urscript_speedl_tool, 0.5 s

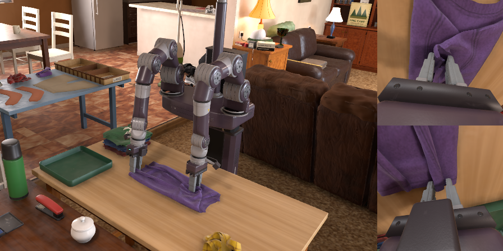R -211 884 1474, -8 99 -12, -59 -14 -80, 26. L 67 883 1335, -6 100 -8, -59 -10 -80, 27. Base. Camera 1711, 2 40 91, 100 -5 0

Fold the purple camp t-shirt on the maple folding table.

speedl(in_tool([-0.002, -0.049, -0.001, 0.23, -0.01, 0.00]), a=5) # right
rq_move(183) # right
speedl(in_tool([0.000, -0.063, 0.000, 0.14, 0.00, 0.00]), a=5) # left
rq_move(182) # left
set_base([0.000, 0.000, 0.000])
